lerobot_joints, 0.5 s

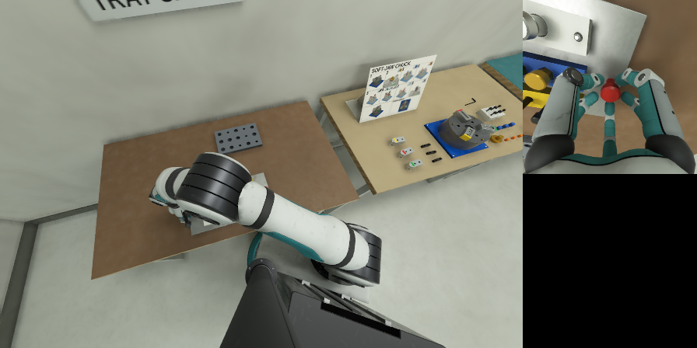R joints -89 53 90 0 37 5, 71 583 50, 0 0 -100, 11 99 0, 39, tips 0 -28 146, 26 -9 146, 16 22 147, -16 22 147, -26 -8 146. Torso joints 803. Base. Head 18 66. Camera -4 209 875, 39 12 -91, 30 -95 0
{"j1.pos": -88.9, "j2.pos": 52.9, "j3.pos": 90.0, "j4.pos": 0.0, "j5.pos": 37.1, "j6.pos": 5.1, "grip.pos": 25, "thumb_x.pos": 0.0, "thumb_y.pos": -27.7, "thumb_z.pos": 146.1, "index_x.pos": 26.4, "index_y.pos": -8.5, "index_z.pos": 146.4, "middle_x.pos": 16.0, "middle_y.pos": 22.3, "middle_z.pos": 146.6, "ring_x.pos": -16.2, "ring_y.pos": 22.1, "ring_z.pos": 146.6, "little_x.pos": -26.5, "little_y.pos": -8.4, "little_z.pos": 146.3, "t1.pos": 802.7, "forward.pos": 0.0, "left.pos": 0.0, "turn_left.pos": 0.0, "pan.pos": 17.6, "tilt.pos": 65.7}

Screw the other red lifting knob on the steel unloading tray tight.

{"j1.pos": -89.0, "j2.pos": 52.9, "j3.pos": 89.9, "j4.pos": -0.1, "j5.pos": 37.2, "j6.pos": -53.3, "grip.pos": 25, "thumb_x.pos": 0.0, "thumb_y.pos": -27.3, "thumb_z.pos": 146.1, "index_x.pos": 25.9, "index_y.pos": -7.9, "index_z.pos": 146.5, "middle_x.pos": 16.2, "middle_y.pos": 22.1, "middle_z.pos": 146.6, "ring_x.pos": -16.4, "ring_y.pos": 22.2, "ring_z.pos": 146.7, "little_x.pos": -25.7, "little_y.pos": -7.6, "little_z.pos": 146.4, "t1.pos": 802.6, "forward.pos": 0.0, "left.pos": -0.1, "turn_left.pos": 0.0, "pan.pos": 17.5, "tilt.pos": 65.7}
